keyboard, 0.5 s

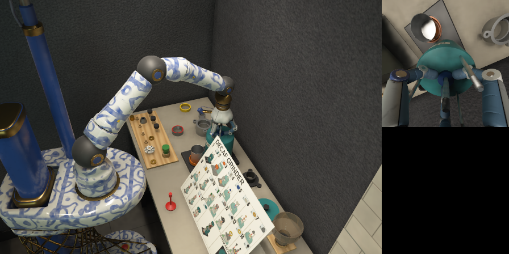R 146 1004 1067, 0 100 -1, 63 1 77, 31, tips 0 -23 132, 20 11 132, -20 11 132. Base. Camera 1957, 1 67 74, 100 -2 0

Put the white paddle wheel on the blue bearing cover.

> r43 z11 thumb 0 -4 1 index 3 2 1 middle -4 3 1
